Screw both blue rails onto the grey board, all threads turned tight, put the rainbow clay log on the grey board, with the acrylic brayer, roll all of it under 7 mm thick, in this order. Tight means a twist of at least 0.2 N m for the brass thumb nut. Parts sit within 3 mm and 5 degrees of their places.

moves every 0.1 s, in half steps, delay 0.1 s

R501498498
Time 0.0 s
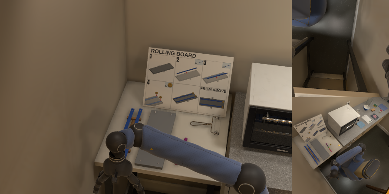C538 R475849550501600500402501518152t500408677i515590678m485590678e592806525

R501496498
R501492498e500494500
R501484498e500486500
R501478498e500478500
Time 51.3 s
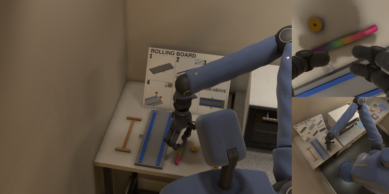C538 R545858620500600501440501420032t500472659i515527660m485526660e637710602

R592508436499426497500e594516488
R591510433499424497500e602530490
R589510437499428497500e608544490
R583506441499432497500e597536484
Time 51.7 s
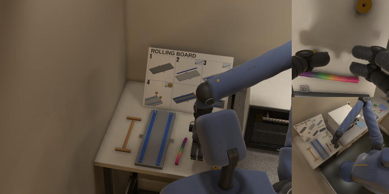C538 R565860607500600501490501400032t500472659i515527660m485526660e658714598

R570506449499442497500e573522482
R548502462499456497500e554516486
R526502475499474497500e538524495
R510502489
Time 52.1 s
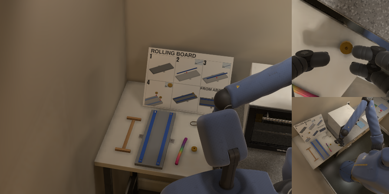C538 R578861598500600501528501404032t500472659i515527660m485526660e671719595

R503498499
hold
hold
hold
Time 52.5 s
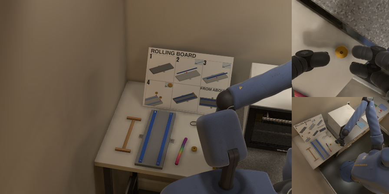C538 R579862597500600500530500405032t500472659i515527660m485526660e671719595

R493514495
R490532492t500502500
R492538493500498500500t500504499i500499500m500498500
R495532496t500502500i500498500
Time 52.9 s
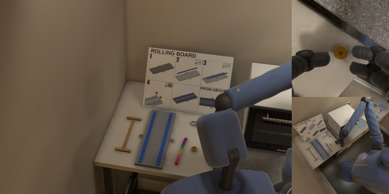C538 R578867597500600500530500405030t500474659i515526660m485526660e669723599

R498526495500500500500t500501499i500499500m500499499
R499522496t500503499i500498499m500498499
R499512497t500499500i500499500m500499500
R499504497
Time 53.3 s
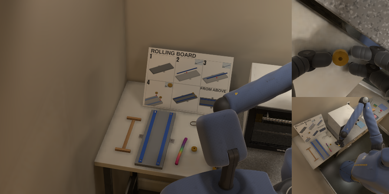C538 R578872596500600500530500405026t500476658i515525659m485524660e668727601

Rm500501501
Rt500503500i500496500m500496500
Rt500505500m500495500
Ri500495500m500495500
Rt500504500i500496500m500495500
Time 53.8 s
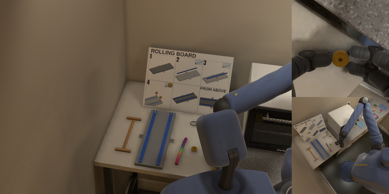C538 R578872596500600500530500405022t500477658i515522660m485521660e668727601

Ri500496500m500495500
Rt500498500i500501500m500495500
Rt500499499i500499499m500500499
Rt500502498i500498499m500499499
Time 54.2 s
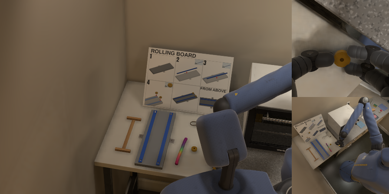C538 R578872596500600500530500405017t500479659i515519660m485517661e668727601

Rt500504498i500497499
Rt500503499m500499499
Rm500498499
hold
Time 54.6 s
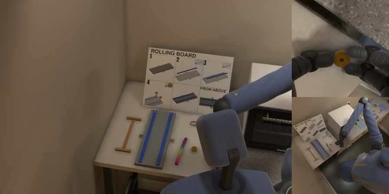C538 R578872596500600500530500405016t500479658i515518659m485517660e668727601

Rt500503499i500497499m500497499
R498494499t500504499
R498474499i500496499e509482488
R496450499500498500500m500497499e513466477
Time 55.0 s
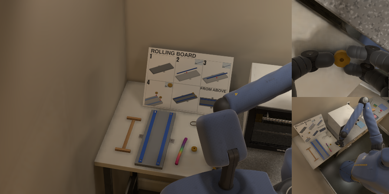C538 R578872596500600500530500405015t500480658i515518660m485516660e668727601

R491430507500488500500e515456469
R485428524500472500500t500504498i500496498e510460472
R472450554500448500500t500505498i500495498m500496498e489474490
R460478575500428500500e469490508
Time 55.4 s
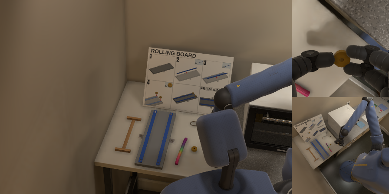C538 R575858602500600500549500413015t500480658i515518660m485516660e668717595

R452496589500422500500e455500520
R453498594501424498500e449500522
R453496594503426499500e443500522
R450496595502428501500e441500521
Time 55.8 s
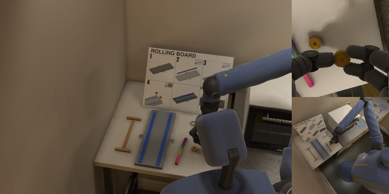C538 R566858619500600499585499447014t500480658i515518660m485516660e660716599

R450496595502430501500e447516528
R450498595502430501500e454532532
R452500595502430501500e447526529
R452498595502430501500e434514523
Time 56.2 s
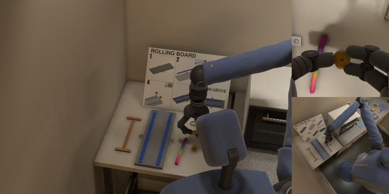C538 R556858640500600499600500495014t500480658i515518660m485516660e648718604

R450496595504430501500e439528527
R449496594504430501500e437530526
R452498595502430501500e433534527
R452496595503430499500e428538527
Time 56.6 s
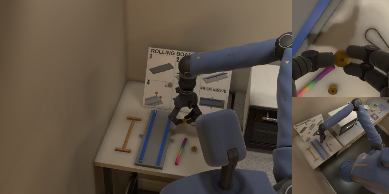C538 R546858660500600499589501545014t500480658i515518660m485516660e634722609

R455498588504434499500e424530521
R456498580504440501500e419514511
R469504557502456501500e433512508
R481510534502474501500
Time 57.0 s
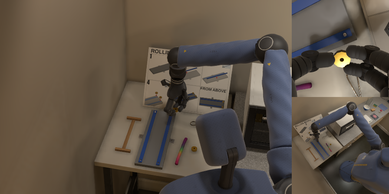C538 R537858680500600499558501582014t500480658i515518660m485516660e615727613

R493510514504488501500
hold
R499498497503500499500
hold
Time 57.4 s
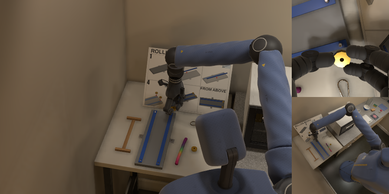C538 R536860682500600500553500585014t500480658i515518660m485516660e613728613

hold
R489506500
R485516501
R485520501
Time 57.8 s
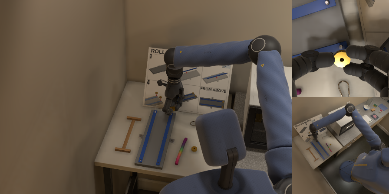C538 R534862682500600500553500585014t500480658i515518660m485516660e611729614

R492514499
R497510497
R499506497
R499504497
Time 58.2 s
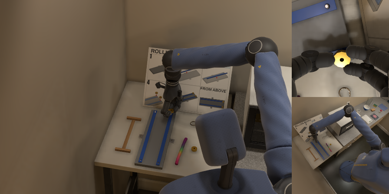C538 R533865682500600500553500584014t500480658i515518660m485516660e610731614

R499502497
R499502497i500494497m500496499
hold
R499500497
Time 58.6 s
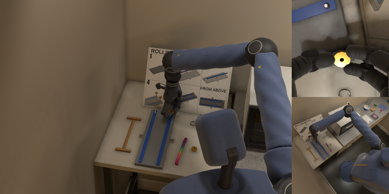C538 R533866682500600500553500584014t500480658i515517659m485516660e610732615

R499502497
R499502497
R497502497
hold
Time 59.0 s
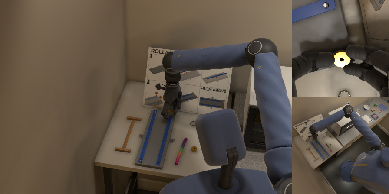C538 R533867682500600500554500584014t500480658i515517659m485516660e610732615

hold
R496498499500544500500t500505498m500496498
R496498499500588500500t500506498i500493497m500495498
R498498499499608502500
R498498499500610500500
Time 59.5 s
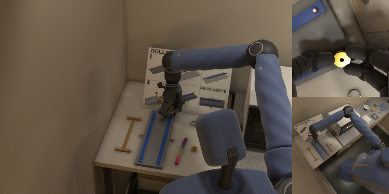C538 R533867683500600500582500557014t500480658i515517659m485516660e614738617

R498498499500610500500t500506497
R496498499500606500500
R498498499500604500500
R498498499500604500500
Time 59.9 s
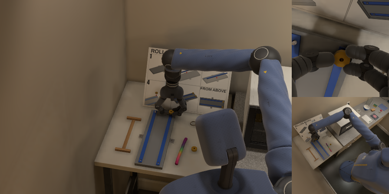C538 R533866683500600500598500482014t500480659i515517659m485515660e618747620

R498498499500606500500
R500498500498606499500e499536508
R500498500498604499500
R500498500500604500500
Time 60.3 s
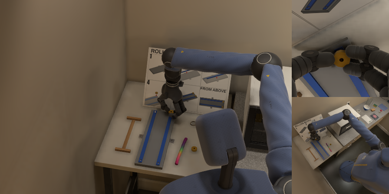C538 R533867683500600500558500419013t500480659i515517659m485515660e619754622

R500498500500604500500
R503498499500606500500
R501498498500604500500
R501498498500604500500e498528506
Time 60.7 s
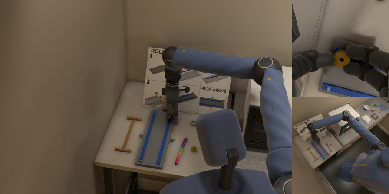C538 R533867684499600500496500400013t500480658i515517659m485515660e621760623

R501498498498602499500
R501498498498600499500
R501498496500596500500
R501498496501596498500e497512501
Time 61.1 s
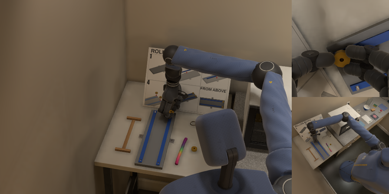C538 R533867684500600500423499436013t500480658i515517659m485516660e623767624

R501498496500596500500e493504502
R501496496500596500500e497506501
R501498496500596500500e497506501
R501498496500596500500e496500501
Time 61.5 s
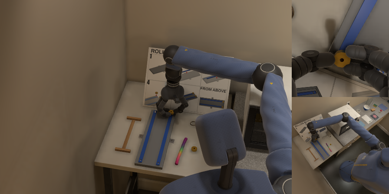C538 R534867683500600500400500492013t500480658i515517659m485516660e623767624

R499496496500596500500e496502501
R499498496500596500500e496504501
R499498496500596500500e493506502
R499496496500596500500e493506502
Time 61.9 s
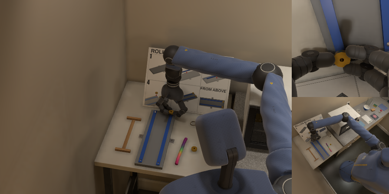C538 R534867683500600500424500565013t500480658i515517659m485516660e623767624

R499498496500596500500e493506502
R499498496500596500500t500503499i500497499m500497499e496502501
R499496497500596500500t500500501i500499500m500499500e496504501
R499496497500576500500t500498500i500501500m500502500e496494499
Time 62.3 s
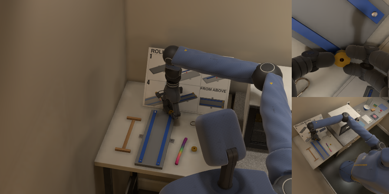C538 R534867683500600500476500597014t500480658i515517659m485516660e623766624

R499498497500508500500t500497500i500503500m500503500e492480497
R501498498500438500500t500496500i500504500m500504500e491474497
R498498499500402500500t500494501i500506500m500507500
R498496499500396500500t500497500i500506500e489476496
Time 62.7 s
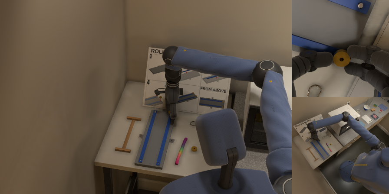C538 R534867683500600500477500597022t500476659i515521660m485519661e622761623

R496496499500396500500t500499499i500503500
R498496499500396500500e489472494
R498496499500398500500
R498496499500398500500
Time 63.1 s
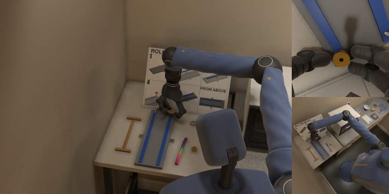C538 R534867683500600500417500555028t500474658i515525660m485524661e620755622

R496496499500398500500e486470493
R499498497500396500500
R499496497500396500500
R497496497500394500500e482470491
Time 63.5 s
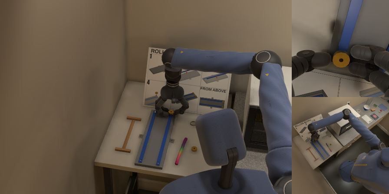C538 R534867683500600500401500483028t500474658i515525660m485524661e618748620

R498496499502394501500
R498496499500394500500e474464489
R498496499500394500500
R496494499500392500500
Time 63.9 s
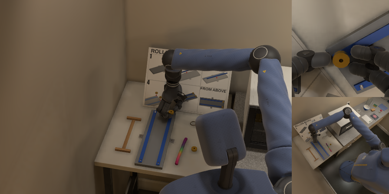C538 R534867683500600500441500419028t500474658i515525660m485524661e613739617

R497496497502392501500e473464486
R499498497502390501500
R497496497500390500500
R499496497500388500500
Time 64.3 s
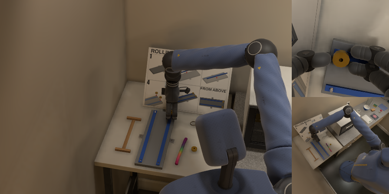C538 R533867683500600500517500401028t500474658i515525660m485524661e608731614

R497496497500388500500e462466482
R499496497502386501500
R497496497502386501500
R499496497500392500500
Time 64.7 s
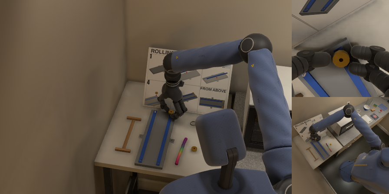C538 R533867683500600500584500446028t500474658i515525660m485524661e600722609

R499496497500398500500t500502500i500499500m500498499e472488490
R499496497500402500500t500506500i500495500m500494499e490500498
R501498498502402501500e501508504
R499498497502402501500i500495500m500495500e500510506
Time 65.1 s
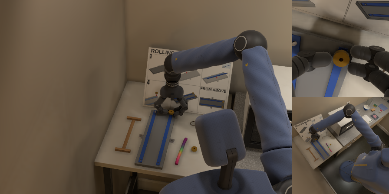C538 R533866683500600499600500508024t500476658i515524660m485522660e597719607

R499498497500402500500t500498500i500495500m500495500e498510506
R499498496501402498500i500495500m500501500e498512506
R501498498500456500500i500495500
R499498497500540500500i500495500
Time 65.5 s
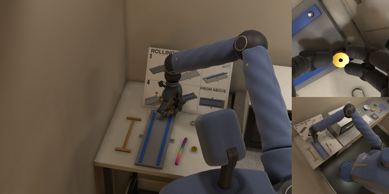C538 R533866683500600500565500576019t500476659i515517660m485518660e598720608

R498498499500598500500t500503499i500499499m500498499e543554533
R499498497500614500500t500505498i500499499m500495499
R501498496500614500500t500508497i500497498m500493498
R499498496500614500500t500508497i500496498m500494498
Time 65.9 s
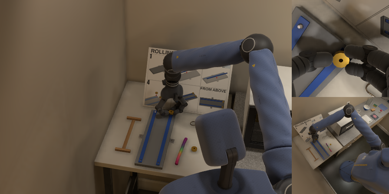C538 R533866683500600500598500520016t500477658i515515660m485518660e607729613

R499498496500612500500t500508497i500495498m500494498
R499498497500612500500
R499498497498612499500i500495498
R499498496498610499500e513548516
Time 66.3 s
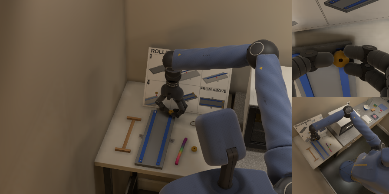C538 R533866683500600500581500442014t500478658i515514660m485517660e614739617

R499498496500608500500
R497498497501608498500
R499498497500608500500
R497498497500606500500e509542512
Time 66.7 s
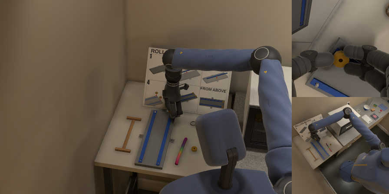C538 R534866683500600500516500401014t500479659i515514660m485517660e618747620

R499498497500604500500
R497498497500602500500
R497498497500602500500e501538509
R499498497498602499500
